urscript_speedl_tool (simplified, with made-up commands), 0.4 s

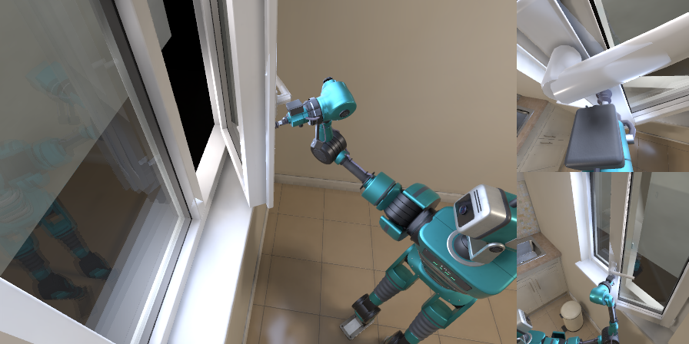R 15 525 590, -95 21 -22, -19 14 97, 40. Camera 1964, -2 77 64, 100 3 0

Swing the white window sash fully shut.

speedl(in_tool([0.038, 0.001, 0.173, -0.24, 0.16, 0.01]), a=5)
rq_move(0)
